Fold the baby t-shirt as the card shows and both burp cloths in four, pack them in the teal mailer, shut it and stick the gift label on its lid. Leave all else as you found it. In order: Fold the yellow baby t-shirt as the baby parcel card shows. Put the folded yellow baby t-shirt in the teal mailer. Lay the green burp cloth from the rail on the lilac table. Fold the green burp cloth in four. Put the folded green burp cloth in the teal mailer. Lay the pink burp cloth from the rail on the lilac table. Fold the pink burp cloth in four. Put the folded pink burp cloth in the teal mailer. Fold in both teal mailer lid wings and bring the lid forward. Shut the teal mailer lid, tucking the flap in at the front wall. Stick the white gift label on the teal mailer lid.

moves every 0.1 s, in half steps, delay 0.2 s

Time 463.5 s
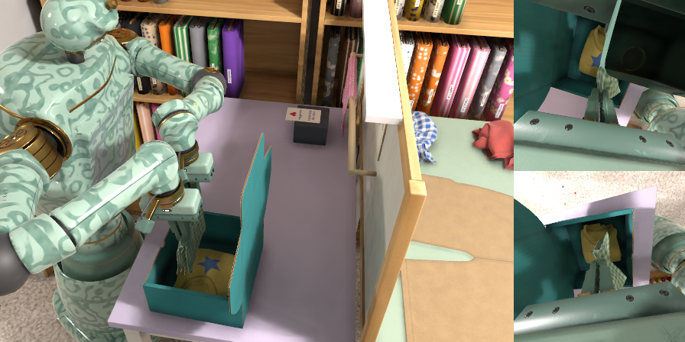C541 R462688406512599505402511516004e405639352 L466689429510599492402511515005e470655503

R480528503501500507500 L482530504500500506500
R480526503501500507500 L480528506500500506500
R480524503501500507500 L480524506501500507500
R480522503500500508500 L482520504503500508500
R483516503500500508500 L483516503501500507500
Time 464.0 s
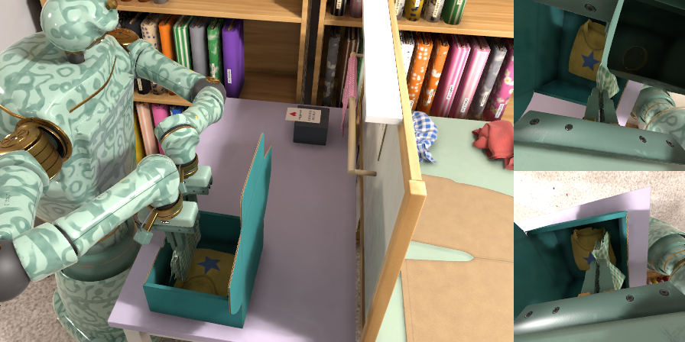C541 R458696407506600507401505516004e404642352 L462697430504600492401505516005e470661504

R489512503500500506500 L487512504501500507500
R493506501 L493506504
hold
hold
hold
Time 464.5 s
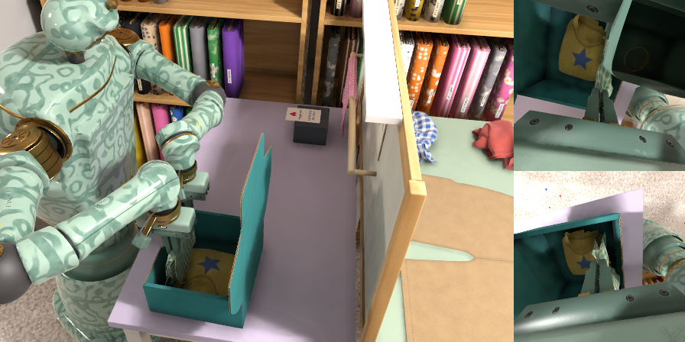C541 R456699407502600507401501516004e404643352 L459700430499600493401500516005e470663504

L500498500
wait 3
R500504500500500503500 L500504500
R501510501 L501510501
R503516500 L504516501
R506518500500502500500 L506518500
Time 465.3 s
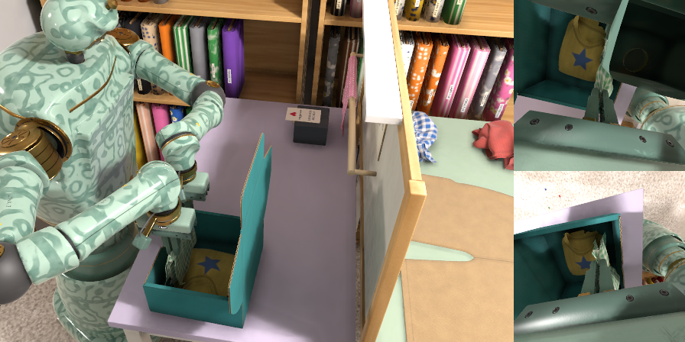C541 R456700407501600507401499516004e404643352 L460701430499600493401500516005e470663504

R510520499e508498503 L510520499
R513520499 L513520499
R517520497 L516520499
R518522496 L518522499
R521524496499500499500 L523524497499502499500
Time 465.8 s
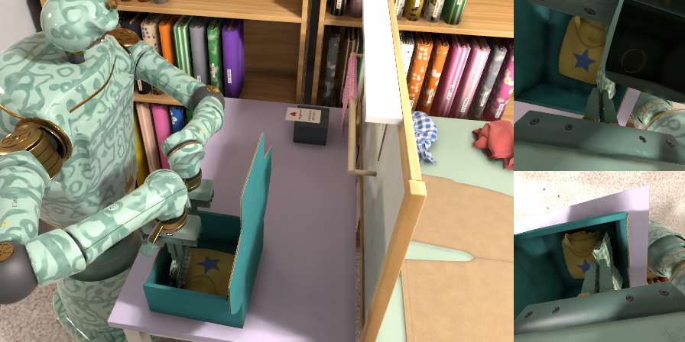C541 R459705407500600507401499517004e407644353 L463706430499600494401500516005e469667504

R524526496499500496500 L525526497499500496500e492526500
R527526496500500494500 L528526497499500496500
R528528494500500494500 L527528496499500493500
R528528494499500493500 L528528494499500493500
R528526494499500493500 L530528496499500493500
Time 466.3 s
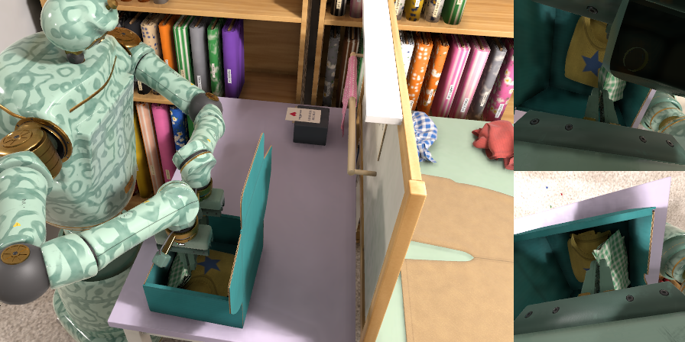C541 R466712406503600507401502517004e411646354 L469713429502600493401503516005e467673504

R527524496499500493500 L530524496499500493500
R525524494497500492500 L528524497497500492500
R527524493497500492500 L530522496499500490500
R528522494497500492500 L530522496499500490500
R525518494499500493500 L525518497499500493500
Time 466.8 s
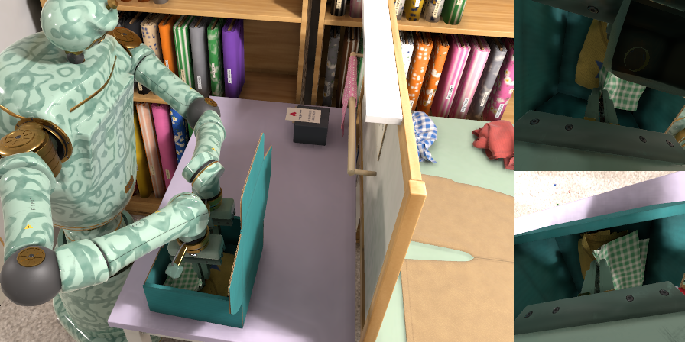C541 R473719404510599506402509516004e414649355 L477720427508599491402509516005e465676503

R520512497499500493500 L518514499499502493500
R511504497 L511506500
hold
hold
hold
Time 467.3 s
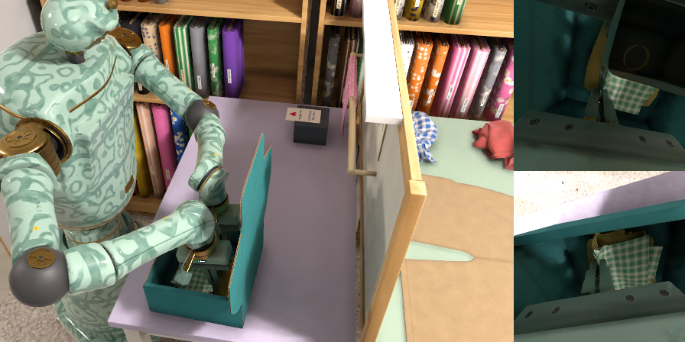C541 R477722404514599505402513516004e416650356 L481723426512599490402514517005e465677503

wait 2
R503500500499500496510 L503498500500498497510
R506500500499500490519 L506498500500498492518
R508498500499500487500 L508496500499498487500
R510496499499502487508 L508496500499500487509
R511494497497500489500 L511494500497500489500
R510494499497500489509 L510494499497500489508
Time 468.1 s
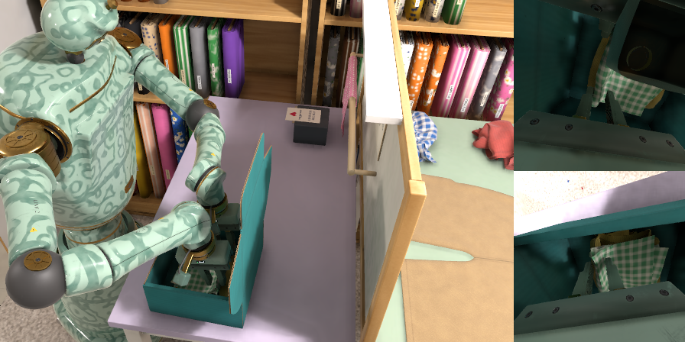C541 R479722403522598504404521516031e414651355 L483723426520598490403521515032e465677504

R508492500497500489500 L508494500499500490500
R506492500499500490500 L506492500499500490500
R501486499499500493500 L503484500499500493500
R499478499 L499478501
R497470500500500497500 L496470501500500497500
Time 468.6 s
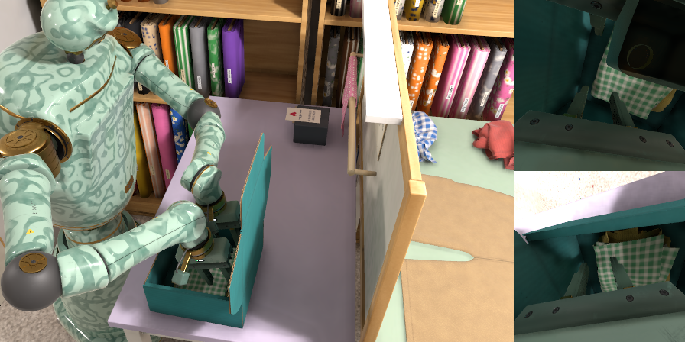C541 R481720403530595502406529516040e412651354 L485721426528595488406529515040e466676505

R496466501 L496466501
R496470501 L496470499
R499478501e500486500 L497478500
R500488500 L499486501
hold
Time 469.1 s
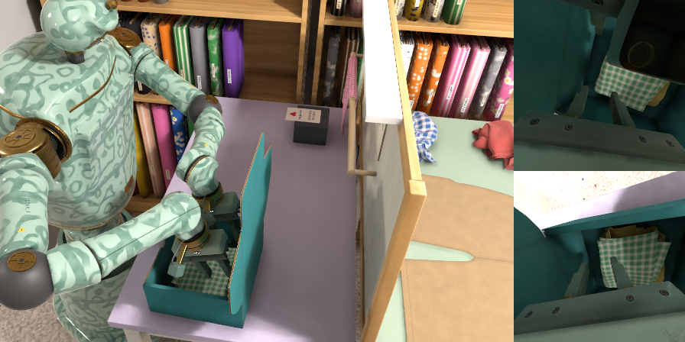C541 R480713403531595502406531516040e410648354 L484714426529595488406531515040e467673504

hold
hold
R492486503 L490488501
R484470504499500499503 L482472504499500499503
R475450506 L470452507
R469440508 L465440510
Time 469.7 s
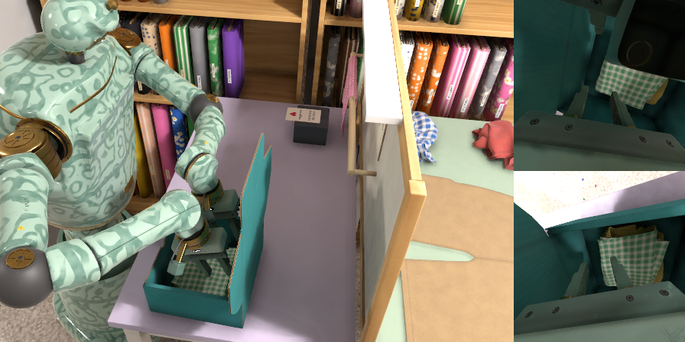C541 R480711403531595502406530516040e409647353 L483712426529595488406531515041e468672505

R467434510 L469436511
R470436510500500500500 L476436513
R479442516501500499500 L489440520501502499500
R484448524 L499446530
R489452534500502497500 L507450544501504499500
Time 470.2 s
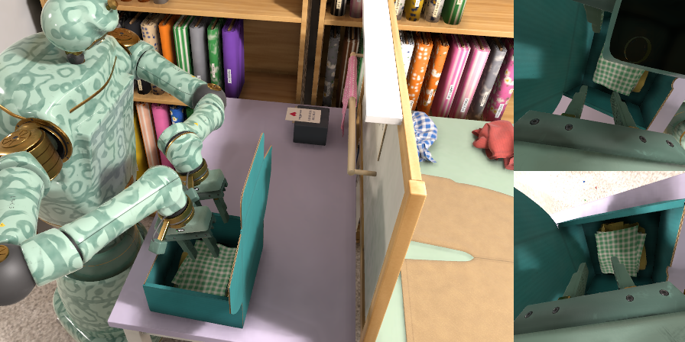C541 R472695405532595501406532516043e404643352 L476697429530595488406532515043e471662506

R491454545e530468513 L510452558e528468548
R494456554500502497500 L513454572501502499500e531468559
R497458557 L513456578500502497500e531466571
R500464557500502497500 L514460579501504496500e528466574
R504468555 L514464579e522470571
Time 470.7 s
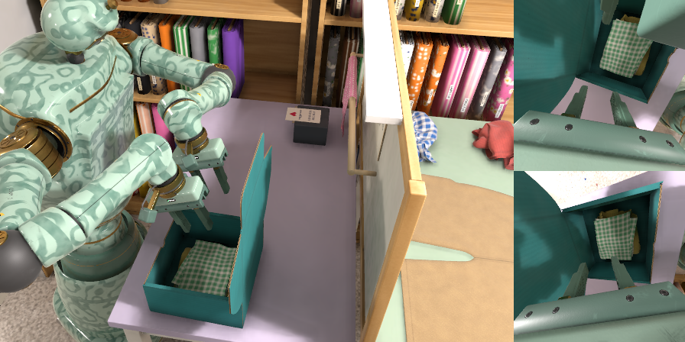C541 R470684416534594501407534517043e412635355 L479684443531594487407533517043e479653519

R506474551500502497500 L518470575504504499500
R508476548 L525472574504504499500
R510480547501502499500 L535472572503504497500
R510482547501502499500 L545474574503504497500
R510484547501502499500 L554478574503504497500e503508568
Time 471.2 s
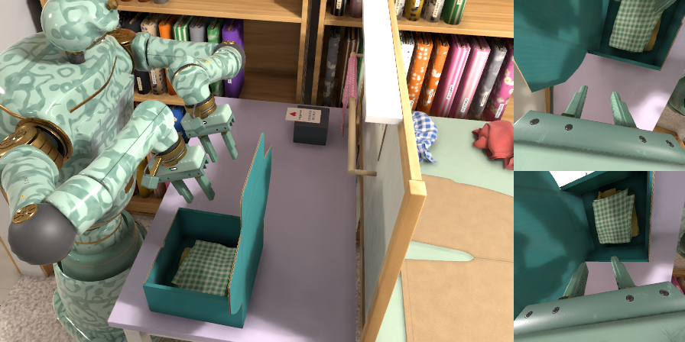C541 R471676429536593500408536518043e424629363 L484676463533593487409535521043e483647538

R510486547500502497500 L561478572504506499500
R510486547501504496500 L566482569504506499500e497504568
R510488547 L569484569503504497500
R511488548501502499500 L568486565503504497500
R513490550501502499500 L566488561503506497500
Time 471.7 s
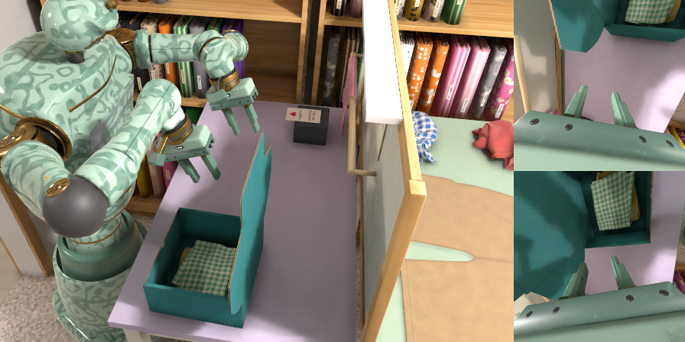C541 R474673441538592500410537522043e434624372 L499670481534593488411536527043e483649555

R514490554500504497500 L568492560500506497500
R515490558500506497500 L573494560497506497500
R518490564499508496500 L582494560496508496500e494546517
R522490565499508496500e537476571 L586494555496508496500e496546504
R522492562499508496500 L583496550494508497500
